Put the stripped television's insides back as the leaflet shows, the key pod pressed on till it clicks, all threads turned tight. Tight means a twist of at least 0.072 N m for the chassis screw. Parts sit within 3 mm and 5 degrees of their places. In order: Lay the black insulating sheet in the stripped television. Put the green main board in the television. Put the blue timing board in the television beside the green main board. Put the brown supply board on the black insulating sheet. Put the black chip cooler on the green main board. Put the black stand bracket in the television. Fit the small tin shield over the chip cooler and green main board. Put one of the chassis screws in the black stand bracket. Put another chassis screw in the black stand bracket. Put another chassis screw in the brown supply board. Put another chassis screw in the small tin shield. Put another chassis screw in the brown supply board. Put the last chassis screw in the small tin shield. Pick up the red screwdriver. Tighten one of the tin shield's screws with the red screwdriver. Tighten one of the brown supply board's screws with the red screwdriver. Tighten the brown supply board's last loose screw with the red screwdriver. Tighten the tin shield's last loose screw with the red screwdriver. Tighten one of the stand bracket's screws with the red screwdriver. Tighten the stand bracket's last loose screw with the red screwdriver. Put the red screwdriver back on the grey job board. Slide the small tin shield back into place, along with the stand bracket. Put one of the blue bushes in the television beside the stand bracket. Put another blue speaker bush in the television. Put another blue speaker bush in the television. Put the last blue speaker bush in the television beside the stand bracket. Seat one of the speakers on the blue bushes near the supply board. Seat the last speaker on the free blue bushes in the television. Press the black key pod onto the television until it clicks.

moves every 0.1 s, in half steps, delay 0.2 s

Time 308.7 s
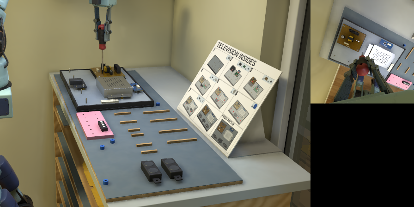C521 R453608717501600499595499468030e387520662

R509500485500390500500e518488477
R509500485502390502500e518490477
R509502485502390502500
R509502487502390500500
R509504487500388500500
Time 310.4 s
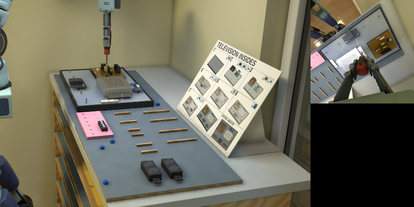C521 R458611710500600501498499600030e397517650

hold
hold
R500502500498500500500
R502504500
R502506502
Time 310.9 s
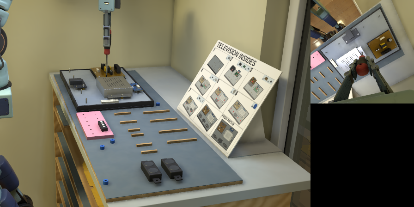C521 R458611710500600501498499600030e396517651

R500506500
R500506500
R500506500500508498500
R500504500500550500500
R500504498500592500500
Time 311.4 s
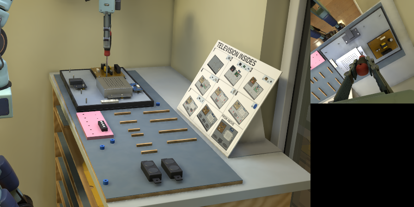C521 R458613710500600500501500600030e397517652

R500504498498612500500
R500504500498618500500e479506522
R500504500498618500500
R498504500498616500500
R498502498498616500500
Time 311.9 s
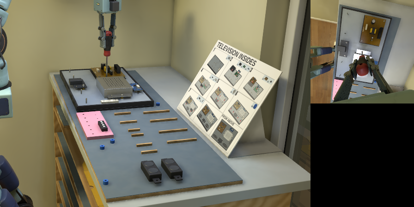C521 R458613710500600501584500554030e393518656

R498502498498614500500e479508522
R498502500498616500500
R498502500498618500500
R498502500498616500500e480514525
R498502500500614500500
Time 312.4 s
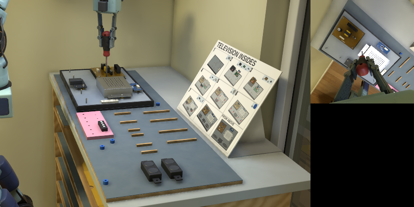C521 R458613710500600501585500448030e388520661

R498502502498614500500
R498502502498614500500e482518529
R500502502500616500500
R498502502500616500500e480522529
R500502502500616500500
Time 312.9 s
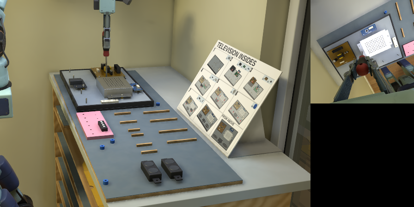C521 R457613710500600500493500400030e382524668

R500502502500616500500
R500502502500616500500e480526531
R500502502500614500500
R500502504500616500500
R500502502500616500500e484532531
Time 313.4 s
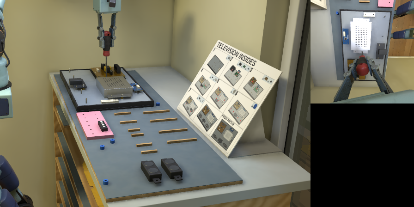C521 R457613710500600500408500461030e378531676

R502502502500616500500
R500502502500606498500
R500502502500566498500
R500502500500524500500
R502502500
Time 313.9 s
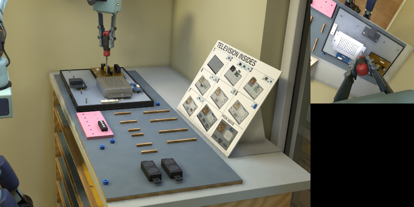C521 R457613710500600500415500552030e374538682

R502502500502500500500
hold
hold
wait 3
R500494500500488500500
R502488500500474500500
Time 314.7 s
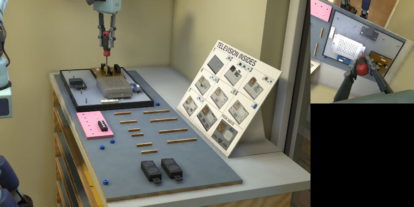C521 R457613710500600500416500554030e375538682

R500490498502456500500e501486490
R500496498502438500500
R498500500500418500500
R500498500500402500500
R500498500500396500500e512476475
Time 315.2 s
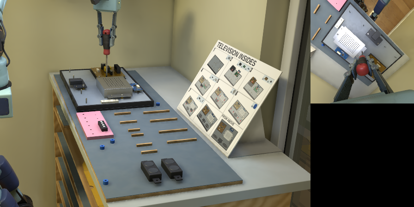C521 R457612710500600500400500507030e376533679

R500500500502394500500
R498500500500396500500
R500498498500394500500
R500498498502394500500e514480475
R500500500502394500500
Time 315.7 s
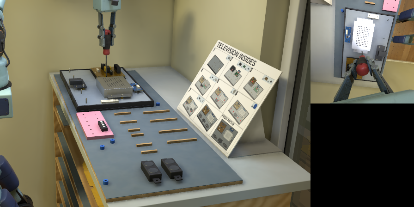C521 R457611710500600500440500420030e380526671

R500500500500396500500
R500500498500394500500
R500500498500392500500e517486479
R500500500500394500500
R500500502500394500500
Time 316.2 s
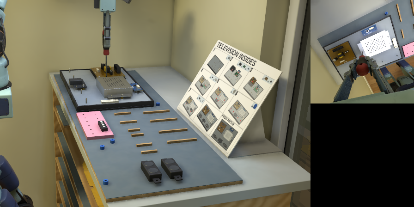C521 R458612710500600500536500407030e385522664

R500500500500396500500
R500498498500394500500e515492483
R500498500500394500500
R500500500500394500500
R502500500500396500500
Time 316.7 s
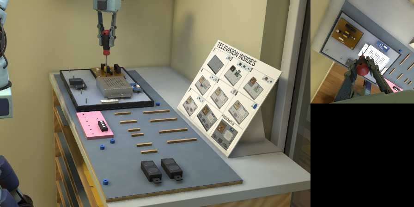C521 R458612710501600500600499492030e389519659

R502500500500396502500e515496487
R500500502500394500500
R500500502502394500500
R500498500502400500500
R500498498500440500500
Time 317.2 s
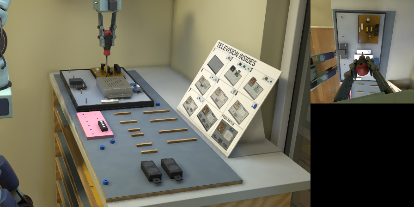C521 R458612710500600500560499580030e394518654

R500500500500480500500
hold
R500500500
hold
R498504500
R500508498
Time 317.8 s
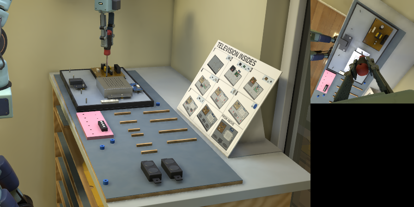C521 R458612710500600501546499589030e395517653

R500508498
R500506500500508500500
R500504500498548500500e489506515
R500504500498592500500
R498504500498610500500
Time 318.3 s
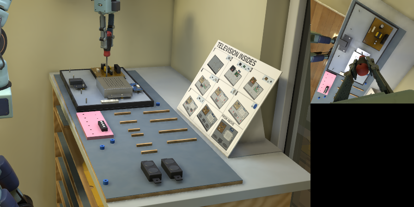C521 R458613710500600501566499575030e394518654

R498504498498616500500
R500504498500618500500e480508524
R498504500500618500500
R498504502498616500500
R498504502498616500500
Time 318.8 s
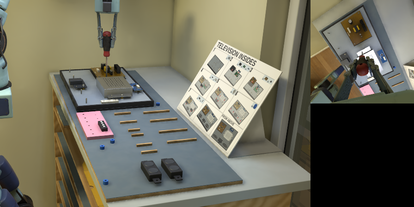C521 R458613710500600501599500487030e389519659

R500504500500616500500e482514525
R500504500500616500500
R500504502498618500500
R498504502498616500500e478518532
R498504502500614500500
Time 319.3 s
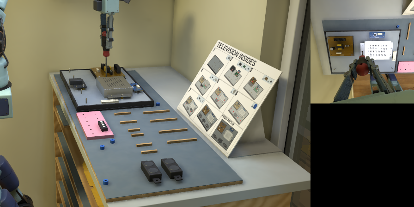C521 R457613710500600500533500406030e385523665

R498504502500618500500
R500504502498616500500e480524531
R500504502498618500500
R500504502500614500500
R500504502500616500500e478530532
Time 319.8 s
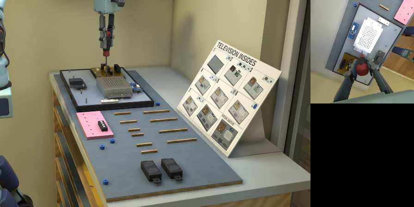C521 R457613710500600500432500427030e380528673

R500504502498618500500
R500504502498616498500
R500504502498616498500e482534531
R500504500500606500500
R500504502500566500500
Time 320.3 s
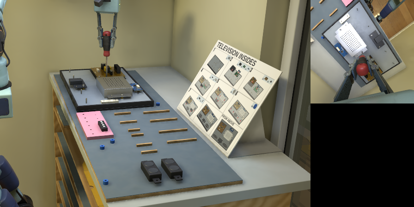C521 R458613710500600501404500527030e375536680

R500504502500526498500
hold
hold
R502496500500488500500
R500488500500474500500
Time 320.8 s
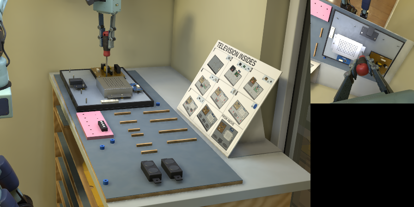C521 R457613710500600500416500554030e374538682

R500488500500456500500
R498494500500438500500e503486488
R500500500500418500500
R500500500500404500500
R500498500502398500500
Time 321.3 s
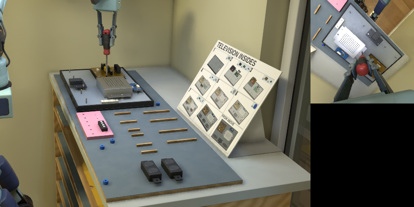C521 R457612710500600500400500507030e376534679

R498498500502394500500e512476475
R498500498500392500500
R498500500500394500500
R500500500500394500500
R500500500500396500500e516482477
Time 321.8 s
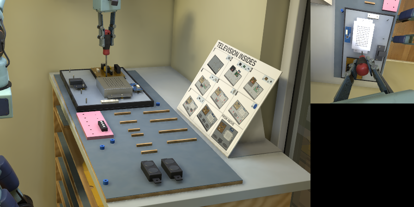C521 R457612710500600500441500419030e380527671

R500500500500396500500
R500500498500394500500
R500498498500392502500e517486479
R502498498500394502500
R500500500502394500500
